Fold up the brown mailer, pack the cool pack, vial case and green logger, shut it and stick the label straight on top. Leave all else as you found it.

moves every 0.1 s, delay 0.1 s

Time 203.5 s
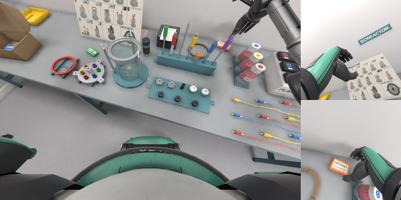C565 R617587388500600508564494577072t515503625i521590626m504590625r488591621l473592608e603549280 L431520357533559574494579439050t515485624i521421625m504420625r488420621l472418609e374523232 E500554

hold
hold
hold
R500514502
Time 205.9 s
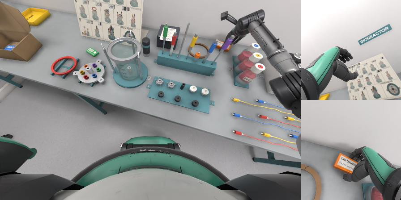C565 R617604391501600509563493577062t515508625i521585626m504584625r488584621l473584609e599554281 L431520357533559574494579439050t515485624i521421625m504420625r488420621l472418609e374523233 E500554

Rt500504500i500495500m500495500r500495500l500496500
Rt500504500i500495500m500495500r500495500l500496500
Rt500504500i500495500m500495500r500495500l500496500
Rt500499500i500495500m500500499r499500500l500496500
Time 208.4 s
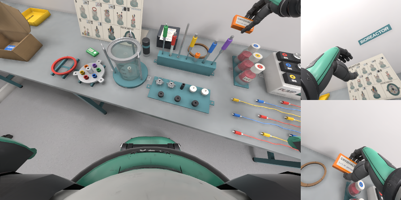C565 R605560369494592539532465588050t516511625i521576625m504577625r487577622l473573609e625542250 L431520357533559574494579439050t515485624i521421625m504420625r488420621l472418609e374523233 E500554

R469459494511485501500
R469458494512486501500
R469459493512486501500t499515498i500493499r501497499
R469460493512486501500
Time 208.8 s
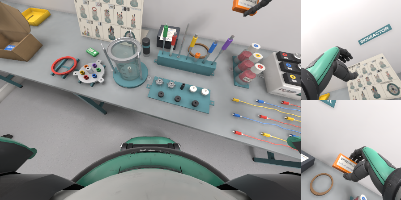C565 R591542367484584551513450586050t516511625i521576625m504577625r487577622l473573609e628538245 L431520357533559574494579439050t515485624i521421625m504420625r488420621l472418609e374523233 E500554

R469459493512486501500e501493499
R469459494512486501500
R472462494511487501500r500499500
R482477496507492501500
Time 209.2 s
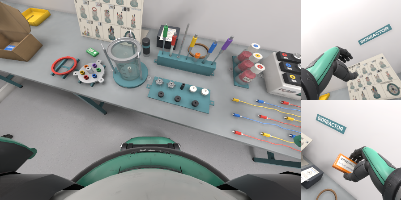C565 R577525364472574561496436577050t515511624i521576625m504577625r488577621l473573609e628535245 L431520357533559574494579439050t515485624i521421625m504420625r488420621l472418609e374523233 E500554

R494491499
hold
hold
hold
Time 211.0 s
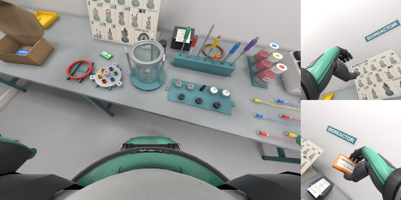C565 R574521364468572562493433574050t515511624i521576625m504577626r488577622l473573609e627536247 L431520357533559574494579439050t515485624i521421625m504420625r488420621l472418609e374523233 E500554

B508556492
B509559491
B509562491
B510565490
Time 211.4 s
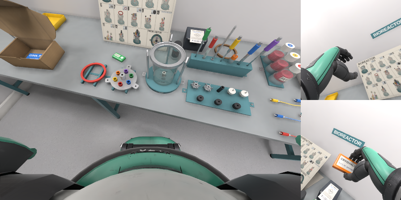C565 R574521364468572562493433574050t515511624i521576625m504577626r488577622l473573609e627536246 L431520357533559574494579439050t515485624i521421625m504420625r488420621l472418609e374523233 E500554

B510567490
B510568490
B511570489
B511571489
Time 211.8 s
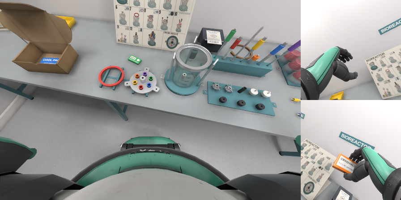C565 R574521364468572562493433574050t515511624i521576625m504577626r488577622l473573609e628536246 L431520357533559574494579439050t515485624i521421625m504420625r488420621l472418609e374523233 E500554

B511572489
B511572489
B511573489
B511572490
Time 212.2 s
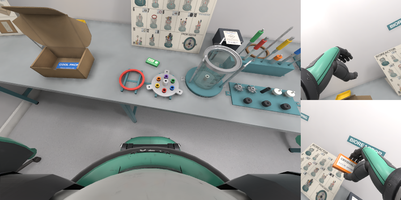C565 R574521364468572562493433574050t515511624i521576625m504577626r488577622l473573609e624536246 L431520357533559574494579439050t515485624i521421625m504420625r488420621l472418609e370523234 E500554

Rt501515499 B511572490
B511571489
B510570489
B510568490
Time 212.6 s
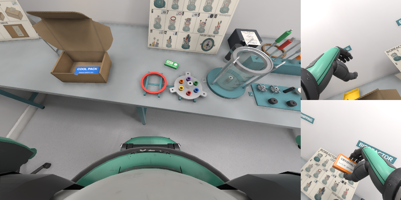C565 R574521364469572562493433574050t516511625i521576625m504577625r488577622l473573609e628536246 L431520357533559574494579439050t515485624i521421625m504420625r488420621l472418609e374523233 E500554

B510566490
B510564490
B509562491
B509560491
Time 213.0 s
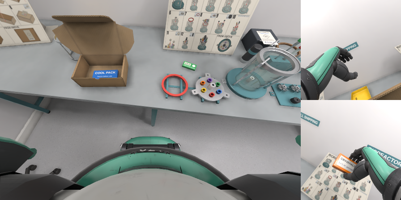C565 R574521364469572562493433574050t516511625i521576625m504577625r488577622l473573609e625536246 L431520357533559574494579439050t515485624i521421625m504420625r488420621l472418609e371523234 E500554

B508557491
B508553492
B507549493
B507545493
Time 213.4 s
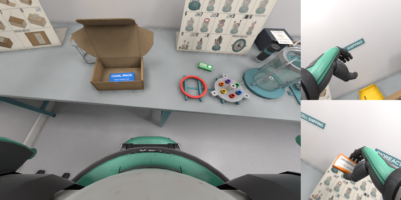C565 R574521364469572562493433574050t516511625i521576625m504577625r488577622l473573609e628536246 L431520357533559574494579439050t515485624i521421625m504420625r488420621l472418609e374523233 E500554

B506541494
B506538495
B505534495
B504529495
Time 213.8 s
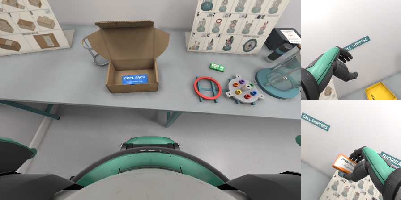C565 R574521364469572562493433574050t516511625i521576625m504577625r488577622l473573609e628536246 L431520357533559574494579439050t515485624i521421625m504420625r488420621l472418609e374523233 E500554

B503523496
B503519497
B502514498
B501510499
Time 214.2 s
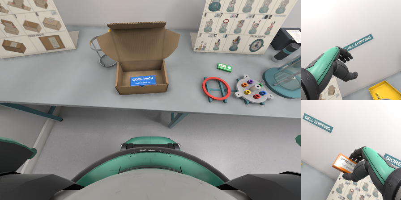C565 R574521364469572562493433574050t516511625i521576625m504577625r488577622l473573609e627536246 L431520357533559574494579439050t515485624i521421625m504420625r488420621l472418609e373523233 E500554

hold
hold
Rt499515498r499498500
hold
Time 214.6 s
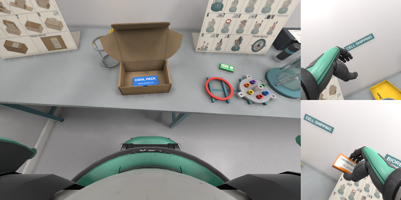C565 R574521364469572562493433574050t516511625i521576625m504577625r488577622l473573609e628536246 L431520357533559574494579439050t515485624i521421625m504420625r488420621l472418609e374523233 E500554

hold
hold
hold
R500500500 L500500500
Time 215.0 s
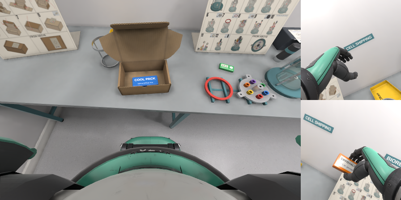C565 R574521364469572562493433574050t515511624i521576625m504577626r487577622l473573609e628536246 L431520357533559574494579439050t515485624i521421625m504420625r488420621l472418609e374523233 E500554

R501501500e500496498 Le500500500
Re500493496 L500501500e500499500
Re500490496 Le500498500
R499501499e500489496 Le500498500
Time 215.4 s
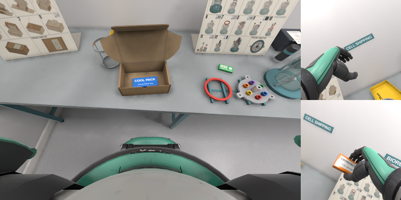C565 R574523365468572562493433574050t515511624i521576625m504577626r487577622l473573609e628536246 L430523358533559574494579439050t515485624i521421625m504420625r488420621l472418609e374525234 E500554

Re500488495 Le500496500
Re499486495 Le501495499
R500501500e499485495 L501501500e501495499
Re499485495 Le501496499
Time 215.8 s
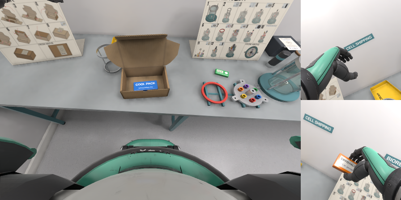C563 R574530367468572562493433574050t515511624i521576625m504577626r487577622l473573609e627538247 L431529361533559574494579439050t515485624i521421625m504420625r488420621l472418609e374530236 E500554

Re499486495 Le502497499
Re499485495 L500501500e502496498
Re498485496 Le503496498
Re498485496 Le503497498
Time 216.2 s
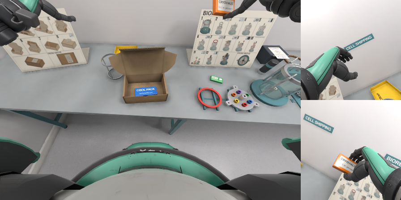C561 R574541372468572562493433574050t515511624i521576625m504577626r487577622l473573609e627540249 L431540365533559574494579439050t515485624i521421625m504420625r488420621l472418609e375538240 E500554

R500500499e498485496 Le504497497
Re498486496 Le505497497
Re497486497 Le505497497
Re497486497 L500500499e505497497
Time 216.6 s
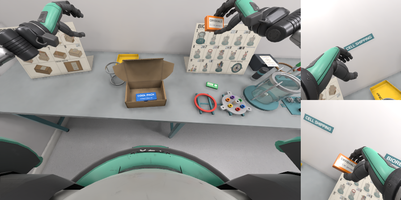C559 R574550375468572562493433574050t515511624i521576625m504577626r487577622l473573609e626545251 L431549368533559574494579439050t515485624i521421625m504420625r488420621l472418609e376547242 E500554

R500500500e497487497 Le506497497
Re497487497 Le506496497
R500499499e497489498 Le506496497
Re497492498 Le505497498
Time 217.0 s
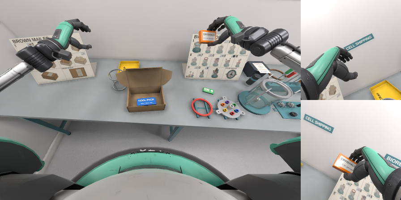C557 R574560378468572562493433574050t515511624i521576625m504577626r487577622l473573609e625549253 L431559371533559574494579439050t515485624i521421625m504420625r488420621l472418609e379555244 E500554

Re498494499 Le504497498
R500499500e498494499 L500499500e503497498
Re499495500 Le503498499
R500498500
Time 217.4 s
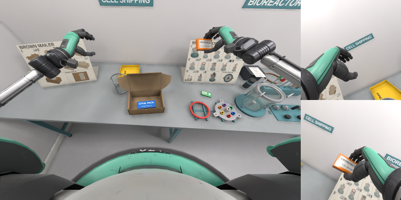C556 R574567379468572562493433574050t515511624i521576625m504577626r487577622l473573609e624553253 L431566372533559574494579439050t515485624i521421625m504420625r488420621l472418609e381560245 E500554

hold
hold
Rr501497499
hold
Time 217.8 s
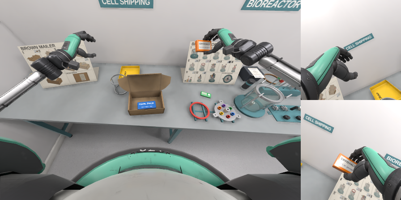C556 R574567380469572562493433574050t515511624i521576625m504577626r487577622l473573609e624553254 L431567373533559574494579439050t515485624i521421625m504420625r488420621l472418609e381561245 E500554

hold
R486512489497501499500
R473525478494502498500
R468530473493503497500
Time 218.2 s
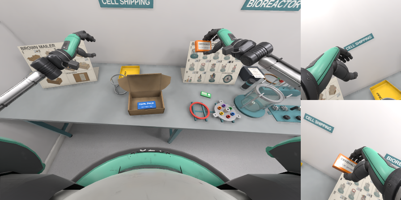C556 R572569378469573561493434575050t515511624i521576625m504577625r487577621l473573609e623555253 L431567373533559574494579439050t515485624i521421625m504420625r488420621l472418609e381561245 E500554

R468528474493503497500
R468529474492503497500
R469529474492502497500
R469529474492502497500
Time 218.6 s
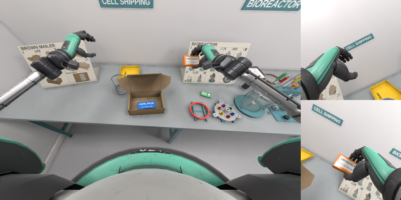C556 R559583366475580554495443582050t515511624i521576625m504577625r487577621l473573609e620565250 L431567373533559574494579439050t515485624i521421625m504420625r488420621l472418609e381561245 E500554

R468529475492502497500
R468530475493502497500
R468530474493503497500e483520499
R468530474492503497500e481520499
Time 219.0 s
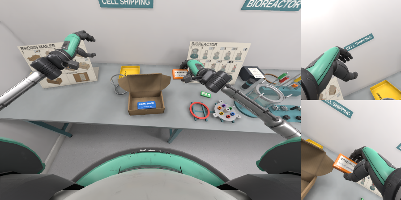C556 R545596355480587546495453588050t515511624i521576625m504577625r487577621l473573609e614575248 L431567373533559574494579439050t515485624i521421625m504420625r488420621l472418609e381561245 E500554

R469529474492502497500
R469530474492502497500
R468529476492502497500
R463526484491502497500
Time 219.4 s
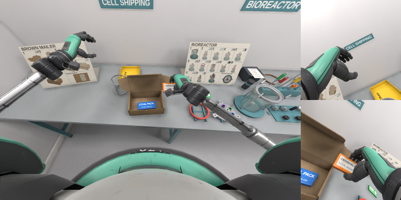C556 R532610344486592536497463593050t515511624i521576625m504577625r487577621l473573609e605585248 L431567373533559574494579439050t515485624i521421625m504420625r488420621l472418609e381562245 E500554

R459522493490502497500m501495498r500499500
R455519499489502497500
R452518503488502497500e452513528
R451516504487501497500
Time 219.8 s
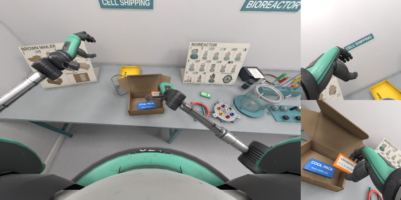C556 R515621339491597523499477597050t515511624i521576625m504577625r487577621l473573609e588594253 L431567373533559574494579439050t515485624i521421625m504420625r488420621l472418609e381562245 E500554

R455515504488501498500
R472509502493501499500
hold
hold
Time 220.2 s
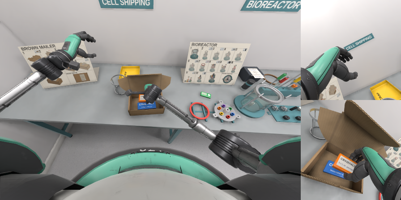C556 R498627340495600507501493600050t515511624i521576625m505577625r487577621l473573609e570596263 L431567373533559574494579439050t515485624i521421625m504420625r488420621l472418609e382562245 E500554

hold
hold
hold
R500516500
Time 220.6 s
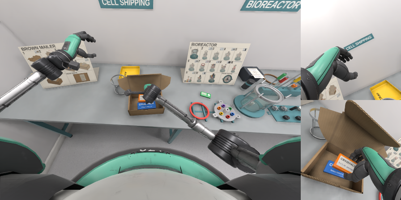C556 R497627340495600507501493600050t515511624i521576625m505577625r487577621l473573609e569596263 L431567373533559574494579439050t515485624i521421625m504420625r488420621l472418609e381562245 E500554

R500533500
R500539499
R500534500
R501526499
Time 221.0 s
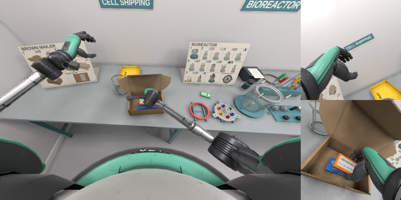C556 R497638340495600507501493600050t515511624i521576625m505577625r487577621l473573609e569597261 L431567373533559574494579439050t515485624i521421625m504420625r488420621l472418609e381562245 E500554

R501516499
R500508500
hold
hold
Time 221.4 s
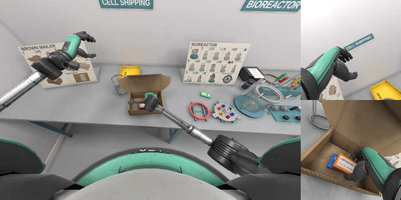C556 R498646340495600507501493600050t515511624i521576625m505577625r487577621l473573609e568598259 L431567373533559574494579439050t515485624i521421625m504420625r488420621l472418609e381562245 E500554

hold
Rt500507500i500497500m500497500r500499500
Rt500501500i500499500m500499500r500499500
Rt500499500i500501500m500501500r500501500l500501500
Rt500499500i500502500m500502500r500502500l500502500
R500499500t500498500i500503500m500503500r500503500l500503500
Rt500498500i500503500m500503500r500504500l500504500
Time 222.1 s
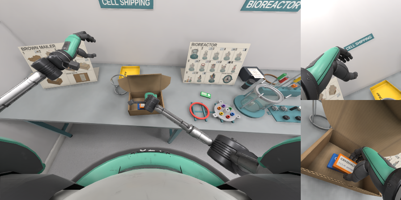C556 R498646340495600507501493600054t515509624i521578626m504579625r487579621l473574609e568598259 L431567373533559574494579439050t515485624i521421625m504420625r488420621l472418609e381562245 E500554

Rt500493500i500510500m500509500r500510500l500513500
Ri500511500m500510500r500510500l500517499
Rt500496500r500508500
hold
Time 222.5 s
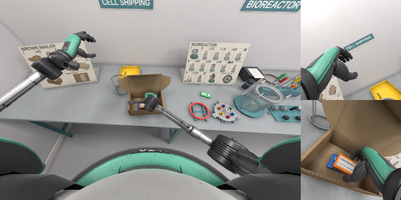C556 R497646340495600507501493600070t515503625i521589626m504588625r487589622l472589609e568598259 L431567373533559574494579439050t515485624i521421625m504420625r488420621l472418609e381562245 E500554

hold
Rt500501500
R500497499e503498503
R500493499
R501484500
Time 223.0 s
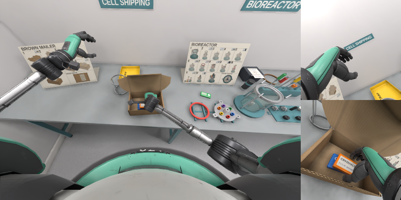C556 R497646340495600507501493600072t515503624i521590626m504590625r487591621l473592608e569598260 L431567373533559574494579439050t515485624i521421625m504420625r488420621l472418609e381562245 E500554

R500473501
R500464501
R500460500
R500468500
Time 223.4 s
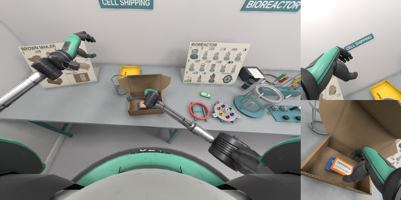C556 R498635340495600507501493600072t515503624i521590626m504590625r487591621l473592608e569597261 L431567373533559574494579439050t515485624i521421625m504420625r488420621l472418609e381562245 E500554

R500484500
hold
R500500500
hold
R512499500499501500500
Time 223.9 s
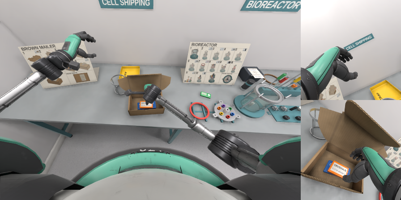C556 R498627340495600507501493600072t515503624i521590626m504590625r487591621l473592608e569596263 L431567373533559574494579439050t515485624i521421625m504420625r488420621l472418609e381562245 E500554

R533499501499504500500e523497494
R549499502499506500500e533496490
R555499502498507500500e534495488
R555499502498507499500e532494487
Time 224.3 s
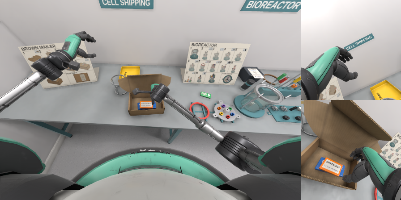C556 R510627340495600506506494600072t515503624i521590626m504590625r487591621l473592608e578595260 L431567373533559574494579439050t515485624i521421625m504420625r488420621l472418609e382562245 E500554

R553498502498507499500e531491488
R553499502498506499500
R553499502498506499500
R553500504498506499500
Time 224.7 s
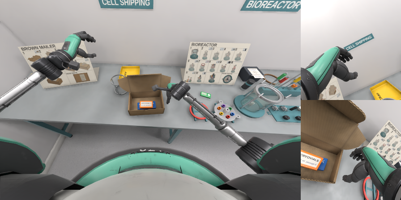C556 R533626341496600504516497599072t515503624i521590626m504590625r487591621l473592608e592592254 L431567373533559574494579439050t515485624i521421625m504420625r488420621l472418609e381562245 E500554

R552502507499505500500
R551506512500503500500
R549510516501501500500
R548512519502500500500
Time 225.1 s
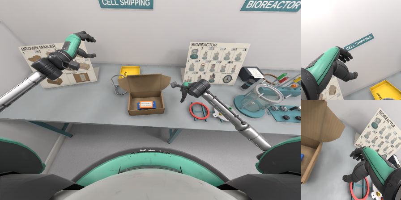C556 R558628345497600502522498597072t515503624i521590626m504590625r487591621l473592608e604585248 L431567373533559574494579439050t515485624i521421625m504420625r488420621l472418609e381562245 E500554

R548513520503500500500e515486498
R548513520503499500500
R548512520503499500500
R548510519502502500500
